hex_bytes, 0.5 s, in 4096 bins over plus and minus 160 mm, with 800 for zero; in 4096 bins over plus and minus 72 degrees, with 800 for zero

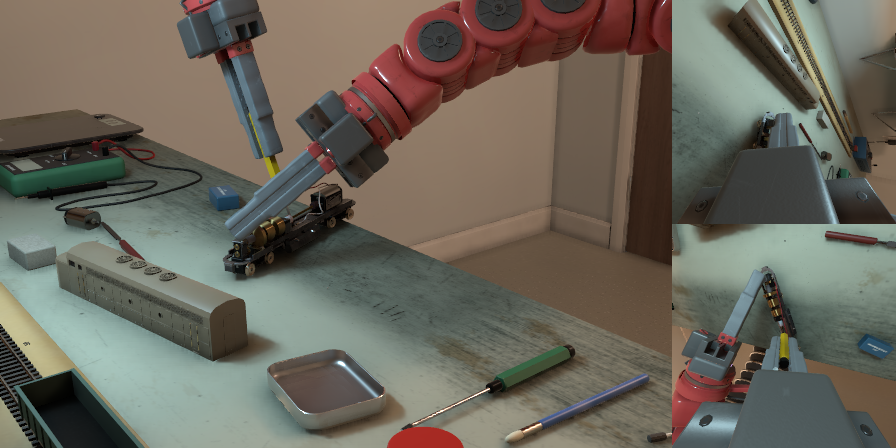R -73 189 802, 29 95 -14, -54 28 80, 10. L -90 240 712, -77 57 -27, -61 -78 11, 0. Camera 1140, -1 32 95, 100 3 0

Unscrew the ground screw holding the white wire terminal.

8047FD8117FE7FB7A8FE3800800800800800800FFF
